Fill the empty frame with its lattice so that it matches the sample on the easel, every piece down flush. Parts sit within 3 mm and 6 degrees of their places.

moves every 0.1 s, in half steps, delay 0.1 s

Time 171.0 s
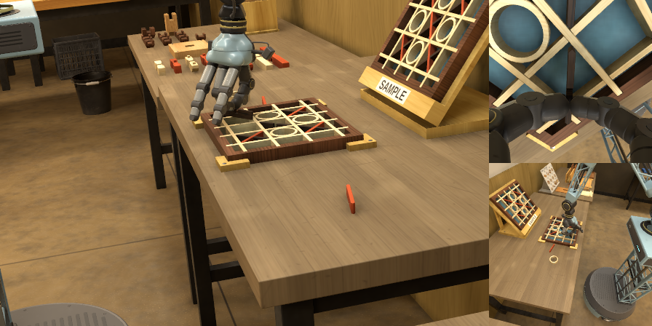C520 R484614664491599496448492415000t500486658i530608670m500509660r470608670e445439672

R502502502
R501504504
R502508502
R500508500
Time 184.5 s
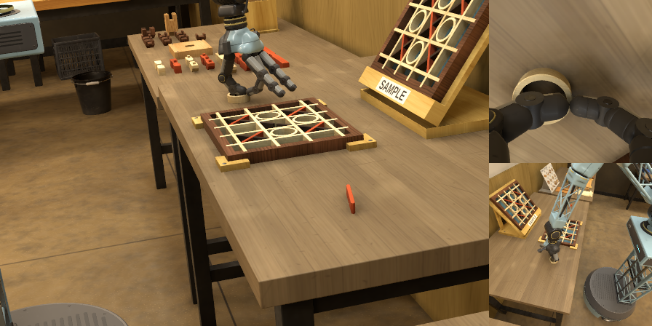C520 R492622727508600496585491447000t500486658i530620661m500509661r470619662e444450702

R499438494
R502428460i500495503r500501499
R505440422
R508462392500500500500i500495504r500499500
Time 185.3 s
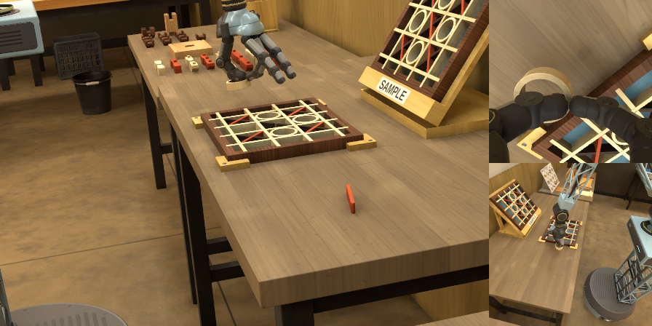C520 R493606700509599495585490448000t500485658i530608669m500509660r470613666e439435681

R507500377498500498500e506492426
R507500377r500498501
R509502378
R509504378498502500500
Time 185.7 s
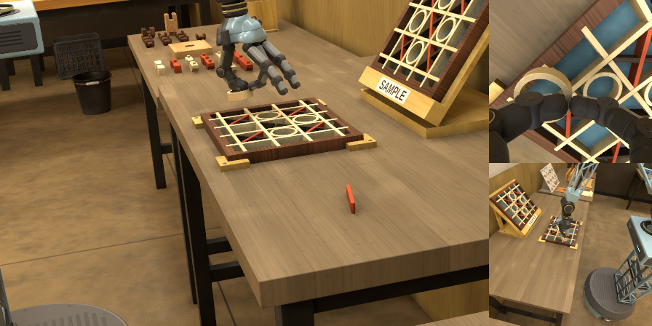C520 R495607675510599495585488448000t500485658i530607669m500509660r470609669e441434665

R507506379
R506512393498500498500
R505520411
R503526443
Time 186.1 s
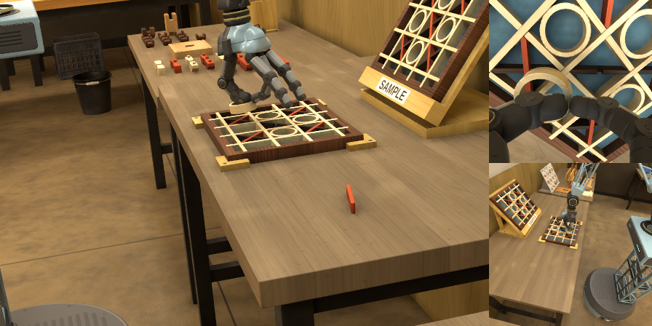C520 R496608650511599494584488447000t500485658i530607669m500509660r470608670e442434650

R503528472
R502518490
hold
hold
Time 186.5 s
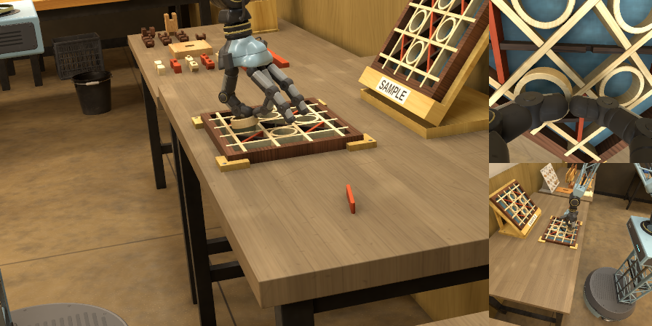C520 R497613642511599494584487448000t500485658i530607669m500509660r470607670e445438645

hold
hold
hold
R498500500
R498504500m500497499
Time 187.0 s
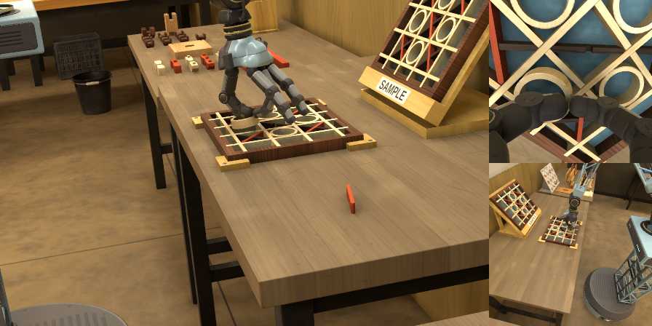C520 R497613642511599493584487448000t500485658i530607669m500509660r470607670e445438646

R500510500
R500510500
R500508500
R500508500
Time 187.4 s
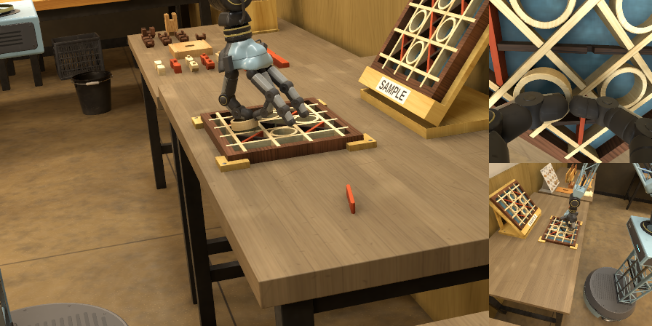C520 R496614642511599493584487448000t500485658i530607669m500509661r470607670e446439646

R500510500
R500512500
R500512498
R502510498
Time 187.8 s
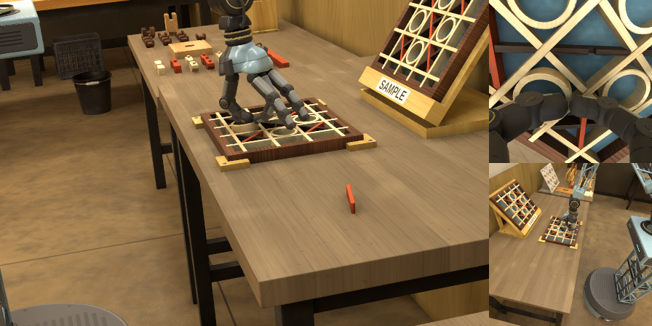C520 R497616642511599493584487448000t500485658i530607669m500509661r470607670e447441646

R502510500m500498498r500501500
R502508500i500502500r500501499
R500504500i500502499r500502499
Rm500498499
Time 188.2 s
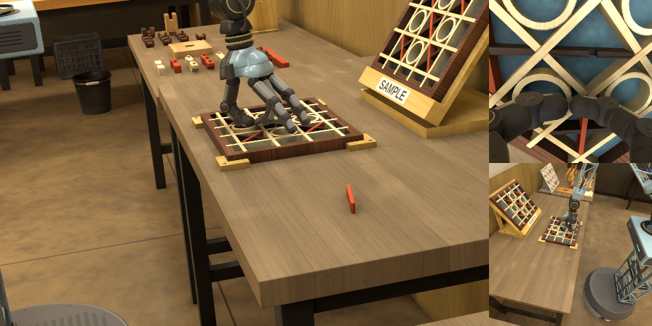C520 R497619642511599493584487448000t500485658i530608669m500509660r470608669e449442647

hold
Ri500501499
Rt500501500m500499500
R500498500t500499500i500500501m500501500
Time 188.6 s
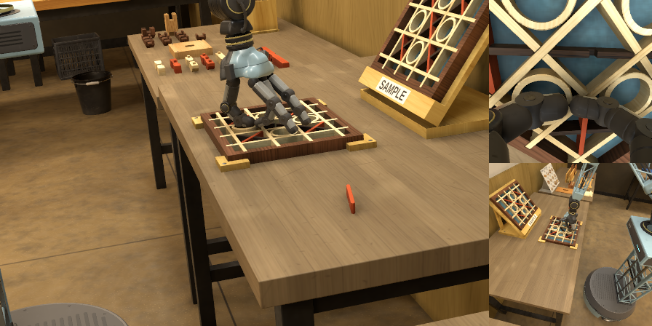C520 R497619642511599493584487448000t500486658i530609668m500509660r470610668e449442647

Ri500499501
R500496500i500499501
Rt500498500m500502500
R500496500t500497500m500503500
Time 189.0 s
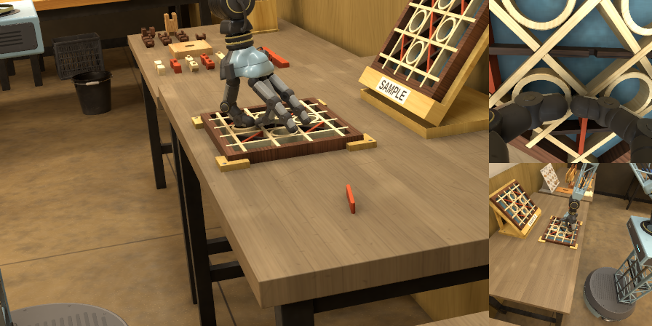C520 R497618642511599493584487448002t500485658i530609669m500510660r470610668e448442647

R501484494500498500500t500495500i500503498m500506500r500502498
R505468485500496500500i500509493m500506500r500508494
R518458457500490500500t500498500i500512491r500511492
R533456421502486502500i500511491r500511492e474484424
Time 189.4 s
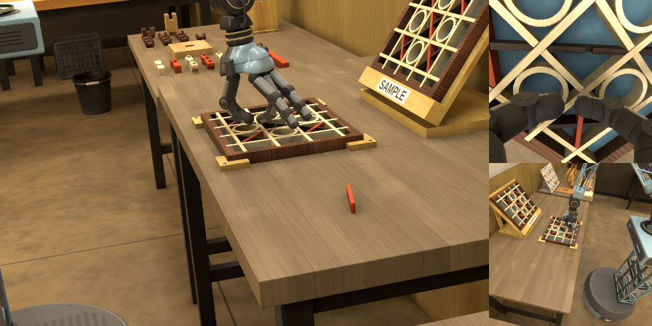C520 R497615640511599493585487449010t500481658i530612667m500515660r470612667e446440645

R545468392502484502500i500508494r500507494e482498421
R549480381502482500500i500505496r500504496e489512417
R549492379502482500500
R552496377500482500500r500502498
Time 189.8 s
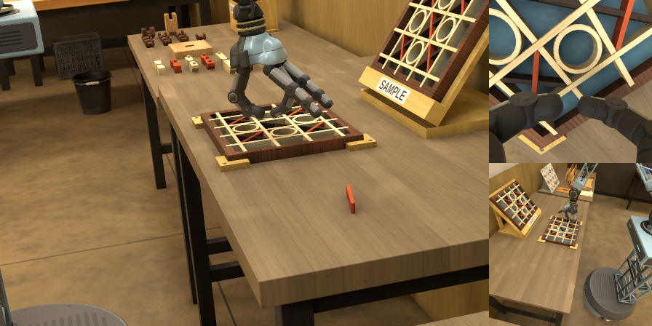C520 R505608621511599495590488459013t500480658i530624657m500517661r470622659e442439629

R552500377500482500500i500502498
R551500379500482500500
R550500377500482500500
R550500377500482500500
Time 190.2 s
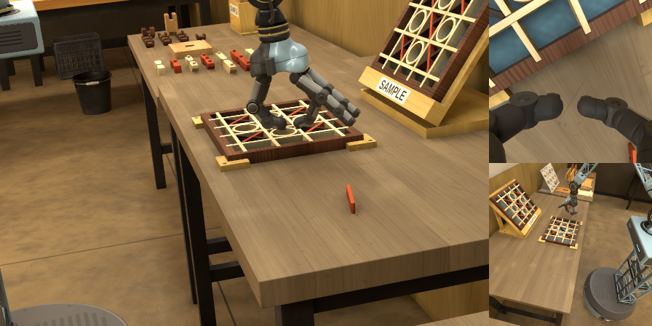C520 R516608595510599497595489471013t500480658i530623659m500517661r470624657e441447608

R551500379500482500500
R551502379500484500500e493564421
R549506379498484500500e496572426
R549514381498482500500e500580433
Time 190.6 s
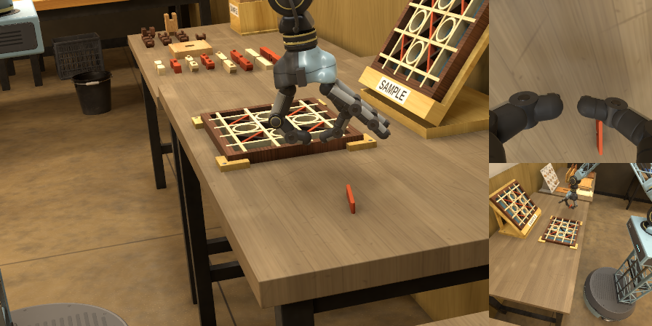C520 R526608570509600498598490484013t500480658i530623659m500517661r470624657e439459591

R544526396500484498500e508584447
R536540415500486498500e510584457
R522544447498490500500
R511542476
